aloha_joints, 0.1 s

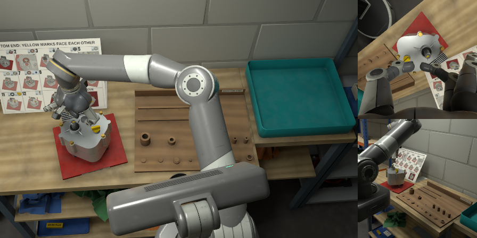R joints 4 59 69 80 -83 93 -9, 586 358 239, 0 0 -100, 67 74 0, 12, tips 0 -19 158, 30 119 162, 0 16 160, -30 124 157. Torso joints 866. Base. Camera -229 240 1441, 52 -15 -84, -21 -98 4
[0.064, 1.031, 1.202, 1.397, -1.446, 1.621, -0.162, 0.08, 0.000, -0.019, 0.158, 0.030, 0.119, 0.162, 0.000, 0.016, 0.160, -0.030, 0.124, 0.157, 0.866, 0.000, 0.000, 0.000]

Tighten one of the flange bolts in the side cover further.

[0.114, 1.007, 1.216, 1.464, -1.428, 1.595, 0.194, 0.07, 0.000, -0.019, 0.158, 0.030, 0.124, 0.158, 0.000, 0.016, 0.160, -0.030, 0.124, 0.158, 0.866, 0.000, 0.000, 0.000]
